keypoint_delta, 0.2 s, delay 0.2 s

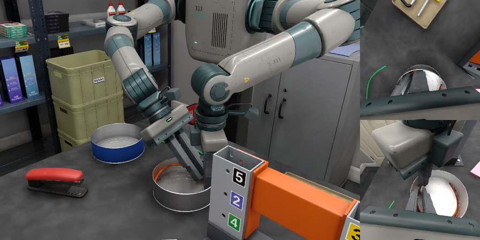R 55 464 669, 57 75 -33, -68 21 -71, 14. L 76 472 635, 3 100 7, 8 7 -99, 0. Camera 493, 1 43 90, 100 -1 0

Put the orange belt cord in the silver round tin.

R501489500496500496502498502 L500501500500500499500500499
